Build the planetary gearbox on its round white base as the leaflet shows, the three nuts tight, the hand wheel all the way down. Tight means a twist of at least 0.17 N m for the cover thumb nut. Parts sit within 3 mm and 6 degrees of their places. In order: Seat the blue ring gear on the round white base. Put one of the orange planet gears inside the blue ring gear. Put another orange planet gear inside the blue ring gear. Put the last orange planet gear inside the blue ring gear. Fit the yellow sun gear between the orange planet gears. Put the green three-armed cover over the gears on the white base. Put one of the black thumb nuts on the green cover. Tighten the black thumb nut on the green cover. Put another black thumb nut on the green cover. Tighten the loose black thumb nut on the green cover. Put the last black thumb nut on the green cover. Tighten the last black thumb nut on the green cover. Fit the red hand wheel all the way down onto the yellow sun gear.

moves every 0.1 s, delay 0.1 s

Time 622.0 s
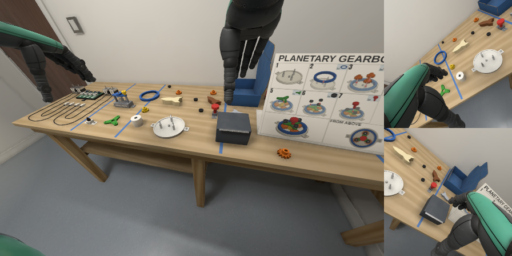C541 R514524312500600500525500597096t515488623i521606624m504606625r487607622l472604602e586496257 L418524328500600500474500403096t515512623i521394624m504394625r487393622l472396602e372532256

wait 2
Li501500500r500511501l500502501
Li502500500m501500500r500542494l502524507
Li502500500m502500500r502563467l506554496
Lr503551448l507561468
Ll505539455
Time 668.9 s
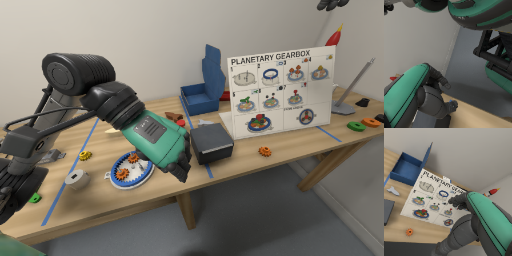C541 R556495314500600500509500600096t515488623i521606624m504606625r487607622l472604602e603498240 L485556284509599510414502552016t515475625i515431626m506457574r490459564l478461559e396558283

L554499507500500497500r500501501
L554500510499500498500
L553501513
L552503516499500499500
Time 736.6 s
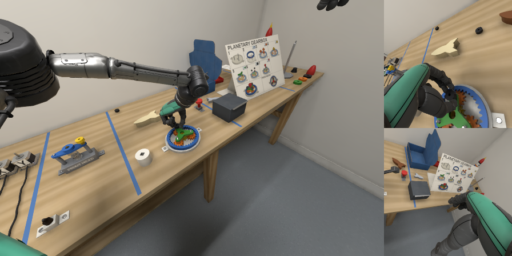C541 R556495314500600500509500600096t515488623i521606624m504606625r487607622l472604602e603498241 L477577348500600500585500448019t516471624i523438625m506437625r490460566l479461559e428505300

L500500499500553500500t502474490m499512494r500500497e454498482
L499500499500553500500t501474490i498514495m500512495r500500497l501500497
L499500499500553500500r500500497e452518480
L499500499499553500500r500500497l501499498
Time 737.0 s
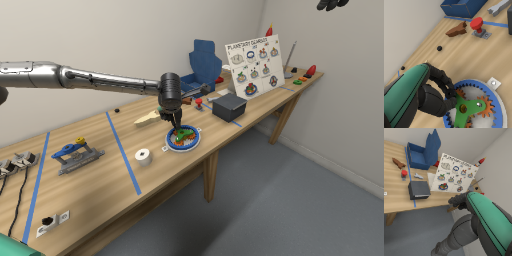C541 R556495314500600500509500600096t515488623i521606624m504606625r487607622l472604602e603498241 L477577348499600500525500403016t516468624i524438625m506437624r490460562l479461556e409505293

L499500499499553500500r500500497l500500498
L499500499500549499500
L499500499500545499500t501475490r500499497l500500498
L499500500499542499500
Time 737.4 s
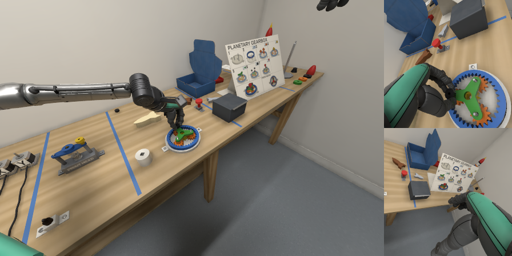C541 R556495314500600500509500600096t515488623i521606624m504606625r487607622l472604602e603498241 L477577348499600501453500412016t516468624i524438625m506437625r491460559l479461553e393513285

L499500500499541500500t501476491l500499499
L499500500499541500500e502516505
L499501501499544500500t501477491i497513495r499499499l500499499e506526511
L499501501499547500500
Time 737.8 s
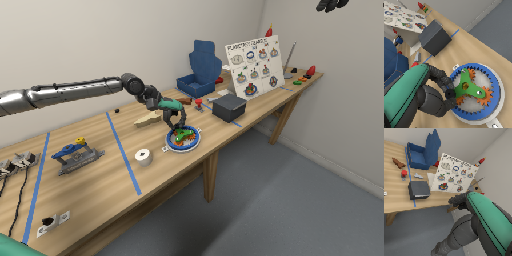C541 R556496314500600500509500600096t515488623i521606624m504606625r487607622l472604602e603498241 L477577348499600500411499455016t515468624i524438625m506437625r491459557l479460552e391519284

L499501501499550500500
L499501501499552500500t501476491r500498499l500499499
L499501501499553500500
L499501501499554501500t501475490i498514495e547503527
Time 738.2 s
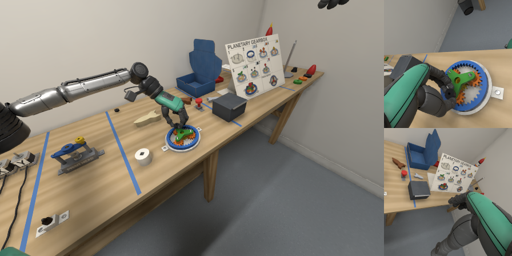C541 R556495314500600501509499600096t515488623i521606624m504606625r487607622l472604602e602498241 L476576348500600501404500527016t515468624i523438625m506437625r490458556l478459551e399526292

L500501501499554501500
L500500501499553502500e555496520
L500500500499538502500
L499500500500517501500
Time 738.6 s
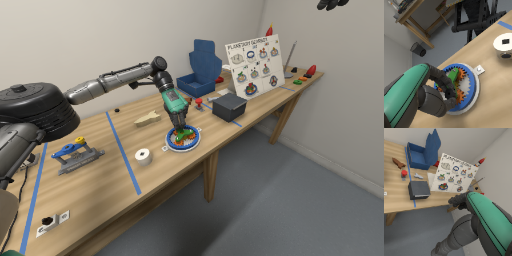C541 R556495314500600500509500600096t515488623i521606624m504606625r487607622l472604602e602498241 L477577349501600500448500586016t515468624i524438625m506437625r490457556l478459551e420527302

L499500500500504501500
hold
hold
L499500500500497501500t502478492i498512496m500511495
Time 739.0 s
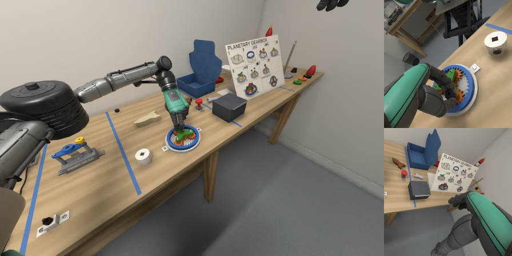C541 R556495314500600500509500600096t515488623i521606624m504606625r487607622l472604602e603498241 L477577349500600500455500589016t515468624i524438625m506437625r490457556l478459551e425527304

L499500500500492500500t500490497i499505498m500505498
L499500500500481500500t500501500i500499500m499500500
L499500500501468500500m500499500e468499490
L500500499501456500500t501502500i500498500m500499500
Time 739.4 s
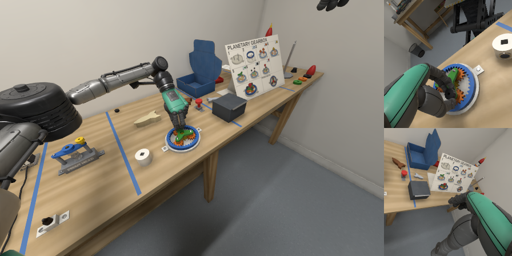C541 R556495314500600500509500600096t515488623i521606624m504606625r487607622l472604602e602498241 L476577349499600500438500579019t514470624i524437625m506435625r490457556l478459551e421527303

L500500499501448499500t501502500i500498500m500499500e450495476
L500500500501445499500t501504500i500496500m500497500
L500499499501445499500t500505500i499494500m500495500r500502504l500501503
L500499499501448499500r500501504e466491473
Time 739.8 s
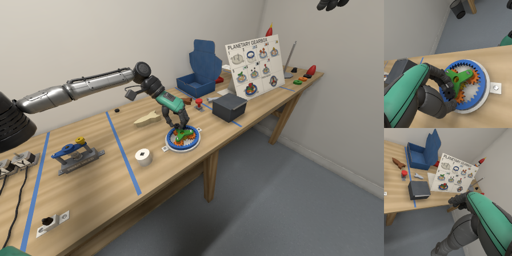C541 R556495314500600500509500600096t515488623i521606624m504606625r487607622l472604602e603498241 L476577349498600500401498516025t515473624i524433625m506433625r490457556l478459551e402525294

L501499499501451498500i500498500m500499500r500502507l501502506
L501498499501454498500r500500504l500501503
L501499498501456499500m500501500r500500504
L501499499500457499500r500500502l500500502
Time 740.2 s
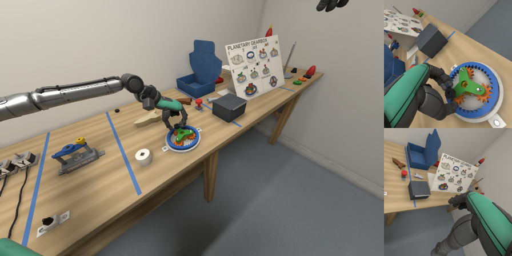C541 R556496314500600500509500600096t515488623i521606624m504606625r487607622l472604602e603498241 L476577348499600500414500448031t515476624i524430625m506430625r490459562l478461556e391522285

L501499499500456500500r500500502
L501499500500454500500
L501499500501451500500r500501501l501500502
L501499501501448500500r500501501e528487521
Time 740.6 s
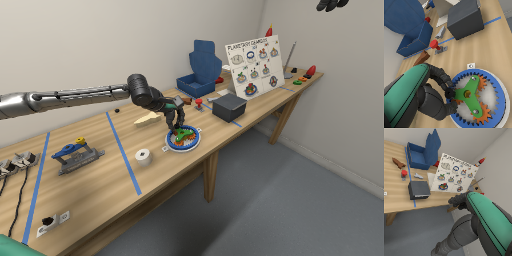C541 R556496314500600500509500600096t515488623i521606624m504606625r487607622l472604602e603498241 L477577348500600500464500407031t515476624i524430625m506430625r490459565l478461558e391519285

L501499501501445501500
L501499501501444501500r500500501
L501500500500444501500e548494526
L500500501500444500500
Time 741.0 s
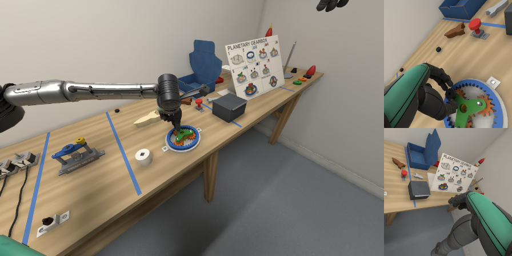C541 R556496314500600500509500600096t515488623i521606624m504606625r487607622l472604602e603498241 L477577348501600501541501409031t515476624i524430625m506430625r490460566l479461559e405515294

L500500500500444501500e548500519
L501500499499445501500e550493514
L501500500499445501500e550485508
L500498500500445500500e546485504
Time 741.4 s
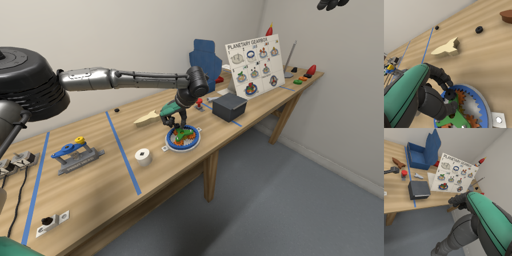C541 R556495314500600500509500600096t515488623i521606624m504606625r487607622l472604602e603498241 L477577348500600501594500466031t515476624i524430625m506430625r490460566l479461559e424513301

L500498499500461500500
L500498500500483500500
L500500500500496500500
hold
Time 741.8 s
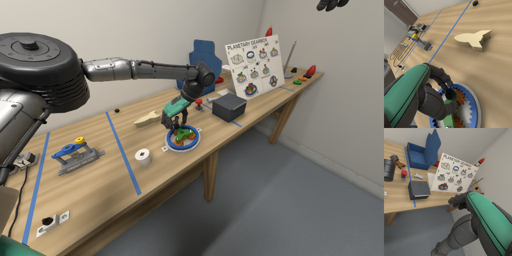C541 R556496314500600500509500600096t515488623i521606624m504606625r487607622l472604602e603498241 L477577348500600500599500511031t515476624i524430625m506430625r490460566l479461559e437510303

L500500499m500501500
L500500499500501500500t500496500i500505500m500505500
L500500500500502500500i500509500
L499500500500503500500i500504500m500505500
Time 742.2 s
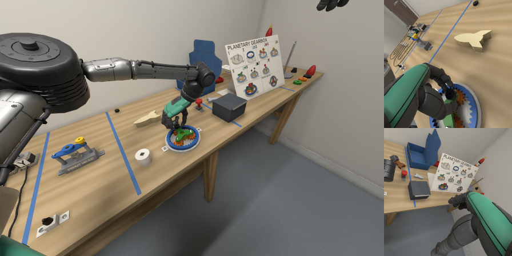C541 R556495314500600500509500600096t515488623i521606624m504606625r487607622l472604602e603498241 L477577348500600501599500511027t515474624i524432625m506433625r490460566l479461559e437511303

L499500500500504500500t500497500i500504500m500505500
L500499500500507500500t500497500i500499500m501500500
L501499500500510500500t500499500
L500500500500520500500t501494498i499503499m500505498r500500499e492491497
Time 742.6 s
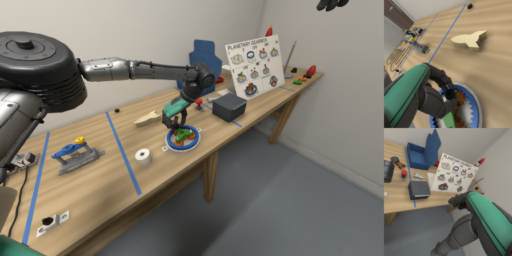C541 R556495314500600500509500600096t515488623i521606624m504606625r487607622l472604602e603498241 L477577348500600501600500502021t515472624i524436625m507436626r490460566l479461559e436510302

L500500499499532500500t501485496i498508498m499511496r500500497l500500497
L500499499499542500500m499509497
L500499499499549500500t500483495i499507498m499509497r500500497e465488488
L499499498500553500500t500481493i499509497m500510496r500500497l501499498
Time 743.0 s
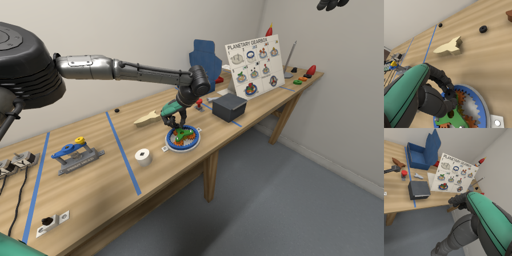C541 R556495314500600500509500600096t515488623i521606624m504606625r487607622l472604602e603498241 L477577348500600500589500454018t516470624i523438625m506437625r490460563l479461557e429506300

L499500498500554500500t500478492i499510497m500511495l501499498
L499500499499554500500t500476490i498511496m500512494r500500497l501499498e453503481
L499500498499554500500m499513494r500500497l500500498e450514479
L499500498500553499500t499476491l500500498
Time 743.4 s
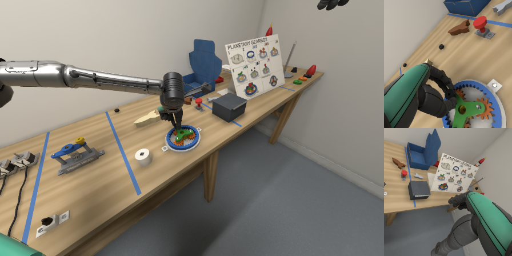C541 R556495314500600500509500600096t515488623i521606624m504606625r487607622l472604602e602498241 L477577348499600500530500404016t517468623i523438625m506437625r490460560l479460554e411505294

L498500499500553499500t499478491r500499497l500500498
L498500499499551500500
L498500500499546500500
L498500500499543499500t498478492i499512496r499499499l500499499
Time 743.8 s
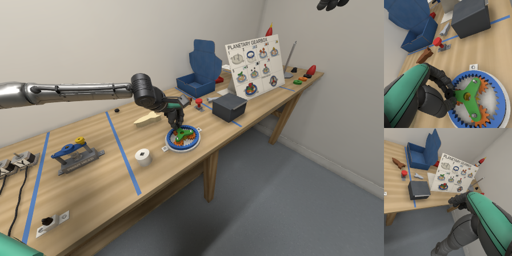C541 R556495314500600500509500600096t515488623i521606624m504606625r487607622l472604602e603498241 L477577348499600500456500410016t517468623i523438625m505437625r491459557l479460552e394513285

L498500501499542499500
L498500501499541499500
L498500501499543500500t498478491i498511496r500499499l500499499e504525509
L498501502499546500500
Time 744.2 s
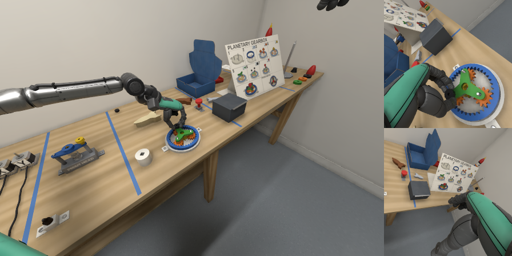C541 R556495314500600500509500600096t515488623i521606624m504606625r487607622l472604602e602498241 L477577348499600501412499453016t516468624i524439625m505437625r490458557l478459551e391518284

L498501502498549500500
L499501502498552500500
L499501502498553500500
L499500502498554500500
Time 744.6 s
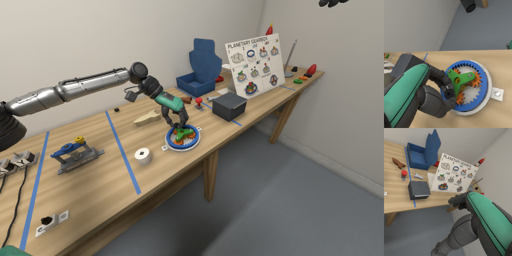C541 R556494314500600501509499600096t515488623i521606624m504606625r487607622l472604602e602497241 L476576348499600501403499524016t516468623i524439624m505437625r490457556l478458551e399525292

L500500502498554500500e552502525
L500500502499554501500t497478491e556496522
L500500501499544501500
L501500501499523501500
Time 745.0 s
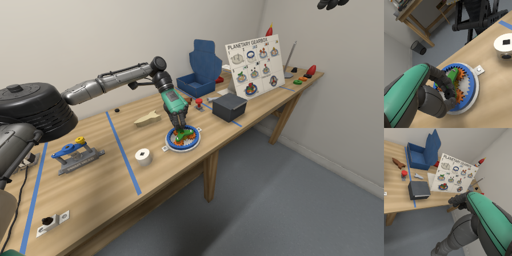C541 R556495314500600501509499600096t515488623i521606624m504606625r487607622l472604602e603498241 L476577349500600502447499585016t515468623i524439624m505436625r490457556l478458551e419527302

L501500501499507501500
hold
hold
L501499500499496500500t499487496i499506498m501508497
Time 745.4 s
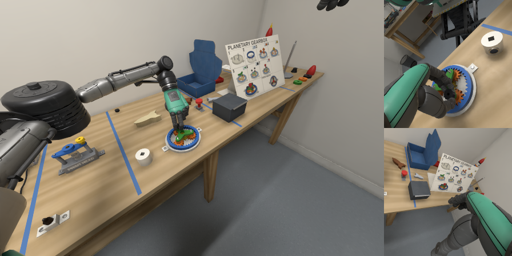C541 R556495314500600500509500600096t515488623i521606624m504606625r487607622l472604602e603498241 L476577349500600501459499591016t514468623i524439624m505436625r490457556l478458551e425527304

L501500500500491500500t500499500i500501500m500501500
L501500500500480500500t500501500i500499500m500499500e482498495
L501500500500467500500t500501500i500498500m499499500
L500500500500455500500t500501500i500498500m499498500
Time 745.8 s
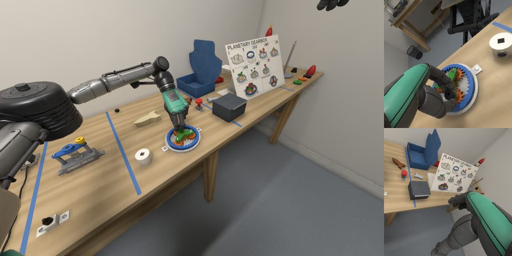C541 R556495314500600500509500600096t515488623i521606624m504606625r487607622l472604602e603498241 L476577349499600501441499581020t514470624i524437625m506434626r490457556l478458551e421527303

L500500500500448499500t500502500i500498500m500498500e451497477
L500499500500445499500t500504500i499497500m500497500
L500499499501444499500t500503500
L500499498501447498500i499498500e464494473
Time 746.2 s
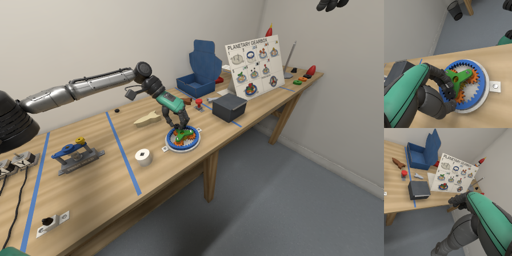C541 R556496314500600500509500600096t515488623i521606624m504606625r487607622l472604602e603498241 L476577349498600501402498519026t514473624i524433625m505432626r490457556l478458551e403526294

L501499498501450498500i500500499
L501499499500453499500i501500500r500501502l500501501
L501499499500456499500t501501501i500499501m501499500r500503503e489490488
L501499499500457499500t501502501i500498501r500502506l501502505
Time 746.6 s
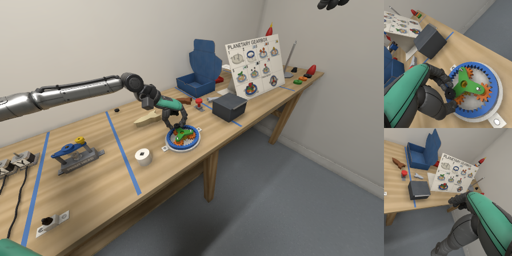C541 R556495314500600500509500600096t515488623i521606624m504606625r487607622l472604602e603498241 L476577348499600500413499450027t514474624i524433625m505431626r490458557l478458551e391523285

L501499500501456499500r500501504l500501503
L501499500501455500500i500499500r500500503l501502506
L501500500500452500500r500500502
L501500501500448500500r500500502l501501504
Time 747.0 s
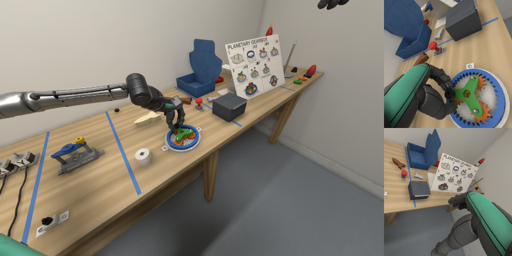C541 R556495314500600500509500600096t515488623i521606624m504606625r487607622l472604602e603498241 L477577348500600500461500408030t515476624i524431625m506430626r490460562l479461557e391519284

L500500501500445501500r500500502
L500499501501444501500r500500502
L501499501501444501500r500500502e548490526
L501500501500444501500r500500502
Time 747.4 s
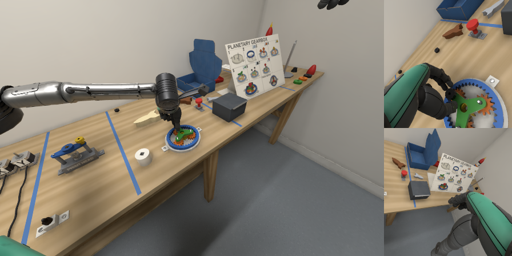C541 R556495314500600500509500600096t515488623i521606624m504606625r487607622l472604602e602498241 L477577348501600501538501407031t515476624i524431625m506430626r490460565l479461559e404516293

L500499501500444501500e549496519
L500500499499444500500e548493514
L500500499499444500500e549486509
L500499500500444501500e547487505
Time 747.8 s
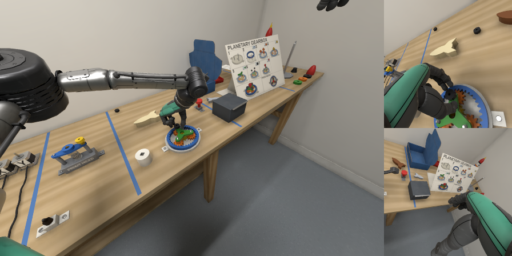C541 R556495314500600500509500600096t515488623i521606624m504606625r487607622l472604602e603498241 L477577348501600501593500464031t515476624i524431625m506430626r490460566l479461559e423514301

L500498500500458501500e532493502
L500498500500480500500
hold
hold
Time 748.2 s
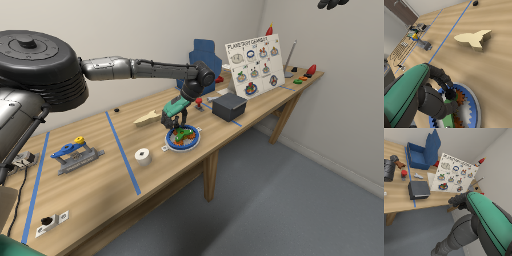C541 R556495314500600500509500600096t515488623i521606624m504606625r487607622l472604602e602498241 L477577348500600501599500512031t515476624i524431625m506430626r490460566l479461559e437510302

Lt500499500m500501500
L501500500500501500500t500495500i500505500m500506500
L500500500500502500500
L500499499500504500500t500495500i500505500m500506500
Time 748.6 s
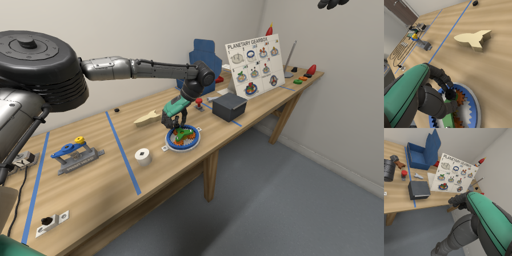C541 R556495314500600500509500600096t515488623i521606624m504606625r487607622l472604602e602498241 L477577348500600500599500511025t515473624i524433625m506433626r490460566l479461559e437510302

L500499500500505500500t500495500i500505500m500505500
L500499500500508500500t501495499i500502500m500503499
L500500499500512500500t502485495i499506498m500507496r500499498l500499498
L500500499500523500500t502475491i498511496m500512494r500500497l500500497
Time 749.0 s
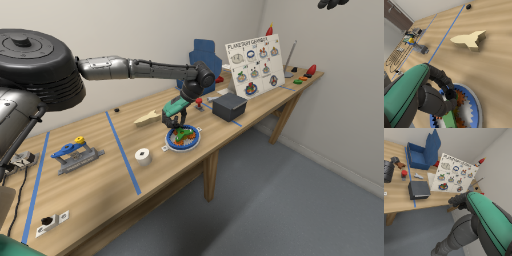C541 R556495314500600500509500600096t515488623i521606624m504606625r487607622l472604602e602498241 L477577348500600500600500501019t515471625i524437626m506436626r490460566l479461559e436509302

L500500500499535500500t502476491i498511496e479490494
L499499500499545500500t501475491i498512496m499512495r500500497l501500497
L499499499500551500500t501475490r500500497e464490488
L499500499500554500500r500500497l501499498
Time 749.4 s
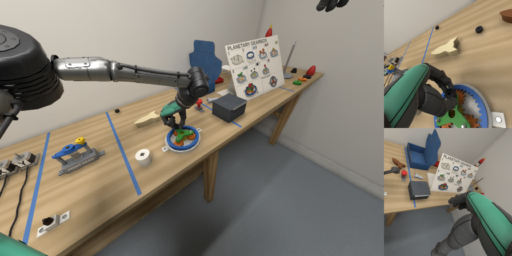C541 R556496314500600500509500600096t515488623i521606624m504606625r487607622l472604602e603498241 L477578349500600500586500449016t516469624i523438625m506438625r490460562l479461556e427507300

L499500499499554500500r500500497l500500498e454496481
L499499499499554500500
L500500499500554500500t500475490r500499497l500500498
L499500499500554499500e453525478
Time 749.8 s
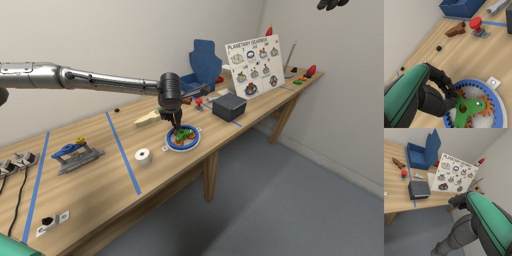C541 R556495314500600500509500600096t515488623i521606624m504606625r487607622l472604602e602498241 L477577348499600500523500403016t517468624i523437625m505438625r491460559l479461553e409505293

L499500499499554499500t499477491m501511495l500499499
L499500500500550500500r499499499l500499499
L499500500500546500500
L499500500499543499500t499478492i499511496r499499499l500499499
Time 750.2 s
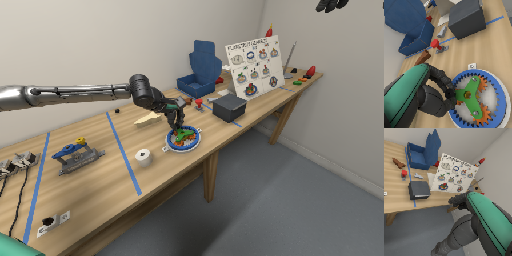C541 R556496314500600500509500600096t515488623i521606624m504606625r487607622l472604602e603498241 L477577348499600501450500413016t516468624i523437625m506437625r490459557l479459552e393514285

L499500500499542499500
L499500501500543500500e502518506
L499501501500545501500r500499499e508524512
L499501500500548501500
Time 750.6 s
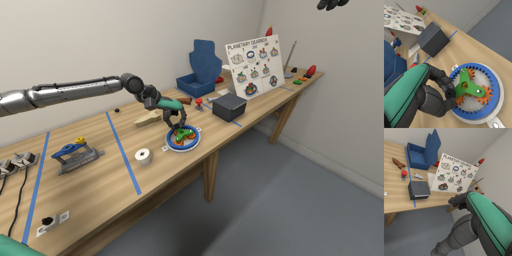C541 R556495314500600500509500600096t515488623i521606624m504606625r487607622l472604602e603497241 L477577348499600500409500459016t515468624i524438625m506437625r490458556l478459551e391519284

L499501500499551500500t501477491
L499501501499554500500
L499501501499555501500
L500501500499555501500t501476490i497511496m499513494
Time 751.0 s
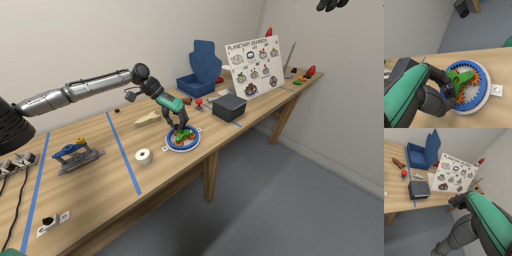C541 R556496314500600500509500600096t515488623i521606624m504606625r487607622l472604602e603498241 L476577349500600501405500532016t515468624i524438625m506437625r490457556l478459551e401527293

L500500500499555501500e554499524
L500500500500555501500
L500499500500540502500e541495512
L500499500500518502500
